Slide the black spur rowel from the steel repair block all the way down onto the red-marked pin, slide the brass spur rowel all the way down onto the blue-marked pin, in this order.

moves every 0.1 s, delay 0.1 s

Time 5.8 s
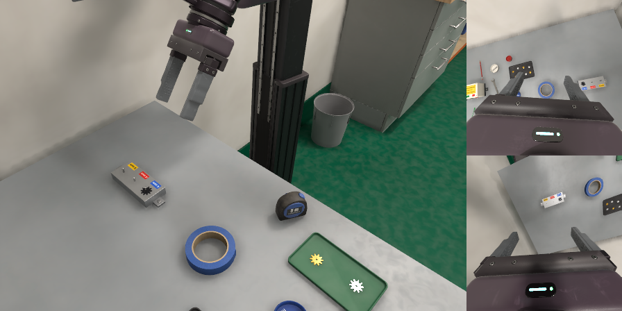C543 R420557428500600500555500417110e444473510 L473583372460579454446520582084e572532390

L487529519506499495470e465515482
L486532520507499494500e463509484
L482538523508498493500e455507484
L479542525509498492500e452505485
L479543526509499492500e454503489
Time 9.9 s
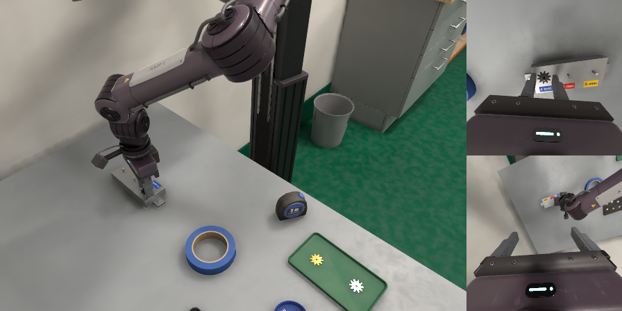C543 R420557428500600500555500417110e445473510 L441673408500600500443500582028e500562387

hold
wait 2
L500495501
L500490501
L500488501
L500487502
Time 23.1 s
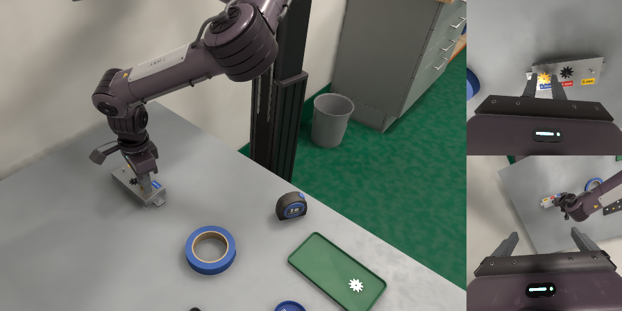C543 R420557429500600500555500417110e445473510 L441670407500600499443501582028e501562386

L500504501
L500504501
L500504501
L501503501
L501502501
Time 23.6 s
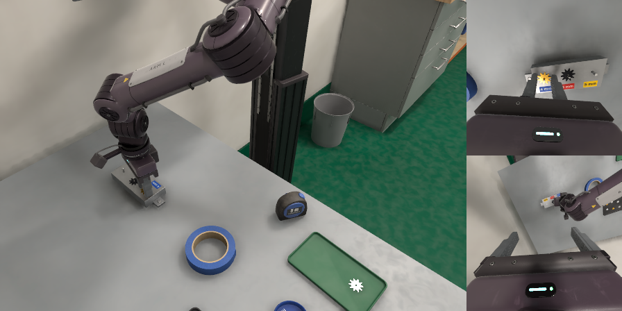C543 R420557429500600500555500417110e445473510 L441672407500600500443501582028e500563387

hold
L500500501500500500500
hold
L500500501500500500512
hold
hold
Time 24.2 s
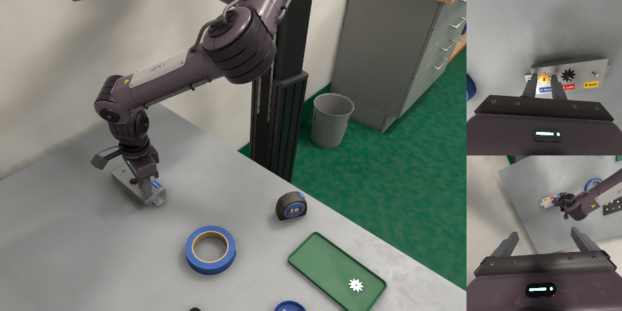C543 R420557429500600500555500417110e445473510 L441673407500600500443500582028e500563387

hold
L501498501
L501493501
L501485501499500501500
L502474503498500505500
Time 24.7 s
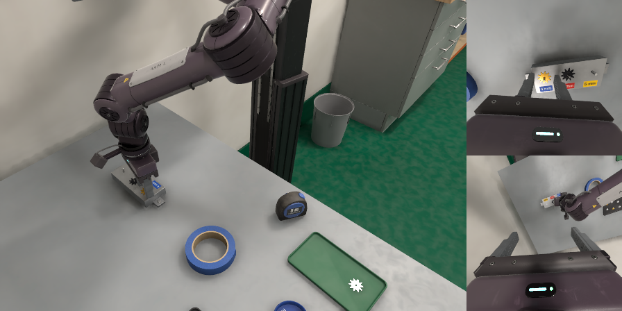C543 R420557428500600500555500417110e445473510 L441671407500600500443500582040e500563387

L506466505496500509500
L514464507494500512500
L520465511493500514500
L523468512493500514500
L522473512494500512500
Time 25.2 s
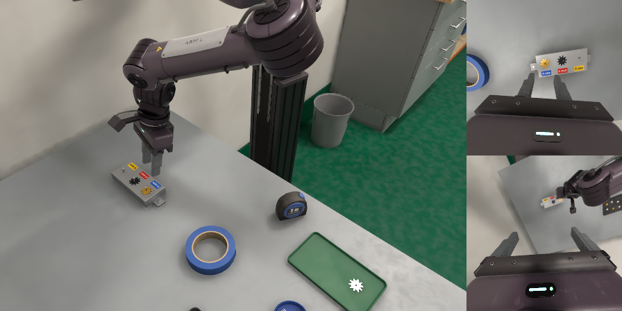C543 R421557429500600500555500417110e445473510 L448653411479597490444497582040e516555379

L516481510496500508500
L510488507498500504500
hold
L501498501
hold
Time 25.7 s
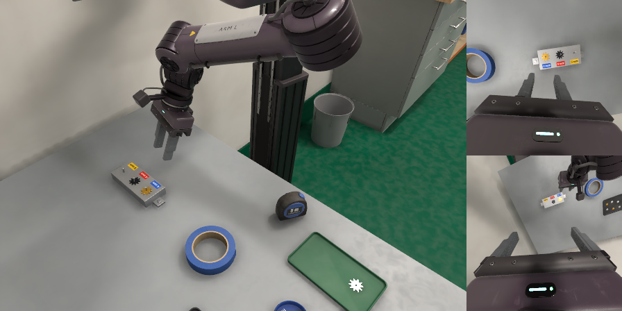C543 R420557429500600500555500417110e445473510 L454646414469594485444495583040e528552378

L501499502
hold
hold
hold
L500500502
hold
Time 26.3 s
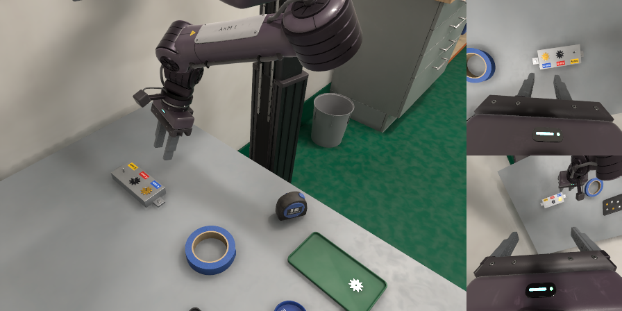C543 R420557429500600500555500417110e445473510 L454646414470594485444495583040e528552378

L501500501
hold
hold
hold
hold
hold
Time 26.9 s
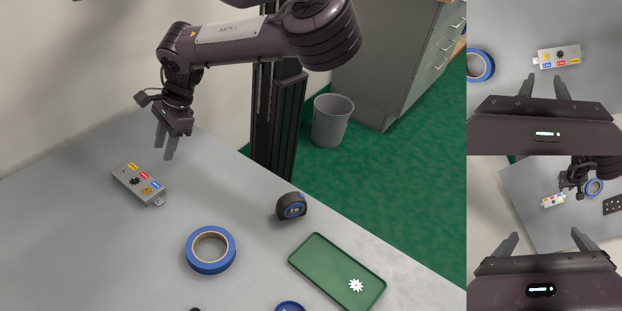C543 R420557429500600500555500417110e445473510 L454646414470594485444495583040e528552378

hold
hold
hold
hold
hold
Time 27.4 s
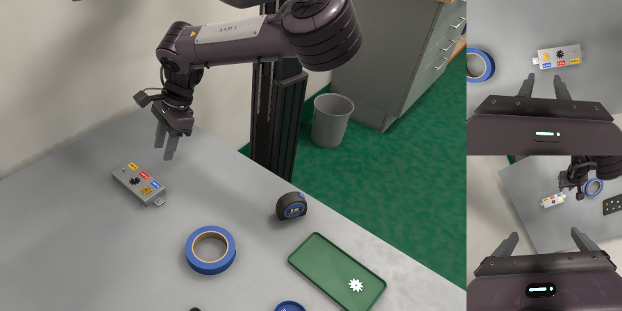C543 R420557429500600500555500417110e445473510 L454646414470594485444495583040e528552378

done
